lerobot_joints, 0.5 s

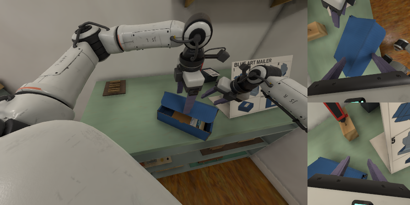R joints 84 -1 -78 42 -95 62 25, 674 84 82, 31 44 -84, 32 -88 -35, 70. L joints 105 39 -89 105 -86 95 19, 476 166 165, 18 3 -98, -71 -69 -15, 104. Torso joints 305. Base. Head 39 42. Camera 135 52 460, 57 47 -68, 63 -78 0
{"right_j1.pos": 84.4, "right_j2.pos": -0.9, "right_j3.pos": -77.9, "right_j4.pos": 42.2, "right_j5.pos": -94.8, "right_j6.pos": 62.2, "right_j7.pos": 25.4, "right_grip.pos": 55, "left_j1.pos": 105.5, "left_j2.pos": 39.5, "left_j3.pos": -89.0, "left_j4.pos": 105.1, "left_j5.pos": -86.1, "left_j6.pos": 94.5, "left_j7.pos": 19.2, "left_grip.pos": 81, "t1.pos": 304.8, "forward.pos": 0.0, "left.pos": 0.0, "turn_left.pos": 0.0, "pan.pos": 39.1, "tilt.pos": 42.5}

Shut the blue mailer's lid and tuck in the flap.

{"right_j1.pos": 83.3, "right_j2.pos": -11.4, "right_j3.pos": -79.6, "right_j4.pos": 35.3, "right_j5.pos": -96.7, "right_j6.pos": 58.7, "right_j7.pos": 30.3, "right_grip.pos": 55, "left_j1.pos": 105.5, "left_j2.pos": 39.3, "left_j3.pos": -89.1, "left_j4.pos": 105.1, "left_j5.pos": -86.2, "left_j6.pos": 94.6, "left_j7.pos": 19.3, "left_grip.pos": 81, "t1.pos": 304.8, "forward.pos": 0.0, "left.pos": 0.0, "turn_left.pos": 0.0, "pan.pos": 39.1, "tilt.pos": 42.5}
